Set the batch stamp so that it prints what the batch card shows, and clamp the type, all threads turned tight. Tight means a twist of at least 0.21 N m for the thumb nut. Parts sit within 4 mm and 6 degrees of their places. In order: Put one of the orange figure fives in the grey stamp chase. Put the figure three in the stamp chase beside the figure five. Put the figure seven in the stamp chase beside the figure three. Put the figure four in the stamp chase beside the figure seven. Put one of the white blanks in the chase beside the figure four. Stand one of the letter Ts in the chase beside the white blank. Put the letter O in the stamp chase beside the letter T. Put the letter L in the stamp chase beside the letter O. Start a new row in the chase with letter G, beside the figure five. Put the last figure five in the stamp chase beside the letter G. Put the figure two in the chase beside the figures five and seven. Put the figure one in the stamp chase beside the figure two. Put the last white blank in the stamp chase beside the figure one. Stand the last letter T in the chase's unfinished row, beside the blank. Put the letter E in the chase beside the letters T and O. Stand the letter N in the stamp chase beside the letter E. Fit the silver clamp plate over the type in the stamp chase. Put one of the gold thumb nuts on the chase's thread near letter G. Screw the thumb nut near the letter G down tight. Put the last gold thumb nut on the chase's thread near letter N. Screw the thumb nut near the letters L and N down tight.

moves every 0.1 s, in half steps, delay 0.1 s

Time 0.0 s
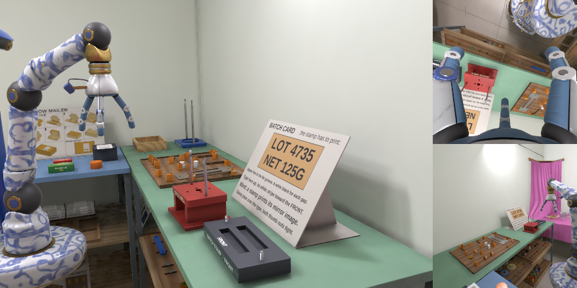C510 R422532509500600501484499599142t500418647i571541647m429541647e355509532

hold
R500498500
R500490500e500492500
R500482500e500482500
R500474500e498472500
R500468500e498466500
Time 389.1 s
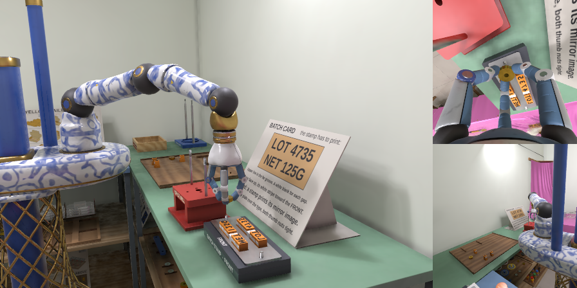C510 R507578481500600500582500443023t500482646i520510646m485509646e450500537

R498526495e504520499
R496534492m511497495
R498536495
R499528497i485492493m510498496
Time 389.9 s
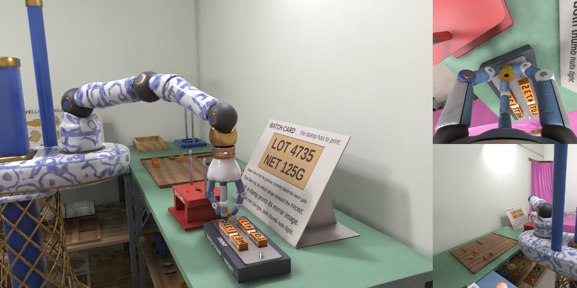C510 R506587480500600500582500443023t500482646i520511646m485509646e451506536

R502502501t501506497i486493493
R502504501
R502506501
R502506501500508500500t501507497i485493493
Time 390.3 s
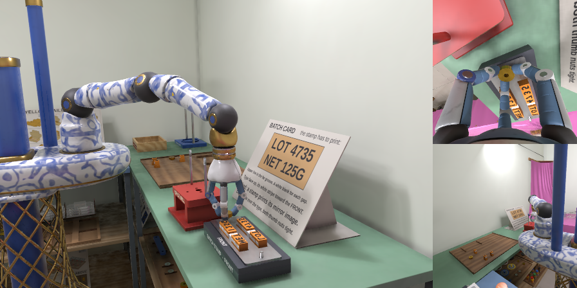C510 R507588480500600500582500443023t500482646i520510646m484509646e451506536

R503504499500544500500t501509496i483492492m512498495
R503504499498582499500t501512495i480491490m515496493
R503502499498600499500t501514494i478490489m517495492
R503502499500604500500t501515493i477490488m518495491
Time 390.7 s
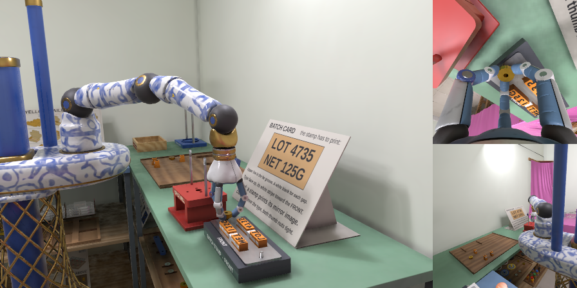C510 R507588480500600500544500410022t500481646i519509645m485508645e451507537

R503502499500606500500t501515493
R503502497498606499500t501515493i479491488
R501502496498604499500i479491489m518496492
R502502494498604499500
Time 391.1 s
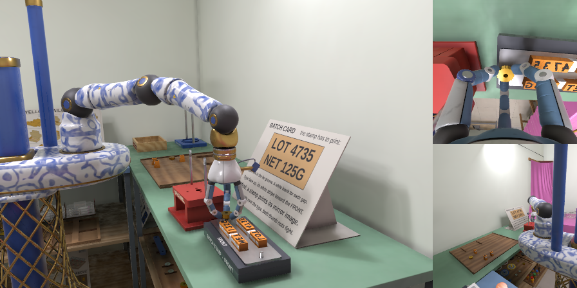C510 R507588481500600500478500402022t500482646i519510645m484508645e452509537

R502502494498604499500t501514494m518496492
R500502494498606499500
R500502494498606499500t501513494i481490490m518497492e504508506
R498502493498604499500t501512494i482490490
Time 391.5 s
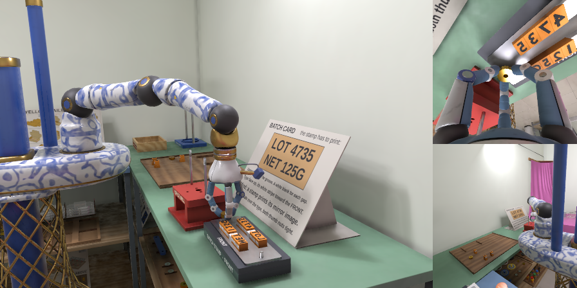C510 R507588481500600501411500454022t500482646i518510645m484508646e452510538

R498502493498604499500t501512495i483491491m517497493
R496502492497598501500t501511495m517498493
R496502492497562501500t501511495
R496502494497524501500
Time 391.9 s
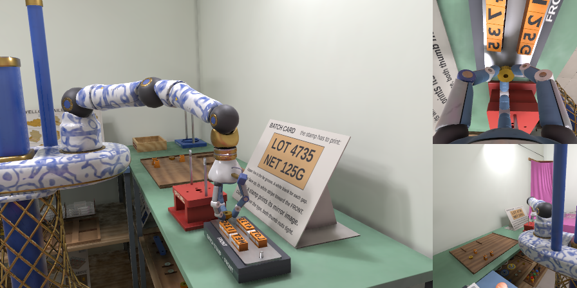C510 R508589481500600500401500516022t500482646i518511645m484508646e453511539

hold
hold
R496500494500500500500t500508497i487493494m512497495
Rt500503499i496498498m504499498
R498500493t500499500i501500500m500501500
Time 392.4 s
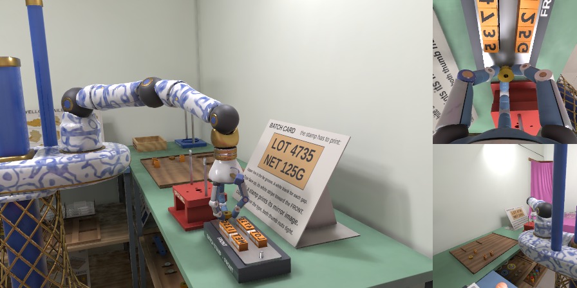C510 R508588481500600500402500518023t500482646i518511645m484508646e453510539

R498498493499494502500t500499500i501501500m500501500
R498500495499456502500t500498500i502500500m500501500
R497500497500414500500t500498500i502501500m500501500
R498500499500394500500t500495500i504502500m498504499e501498503
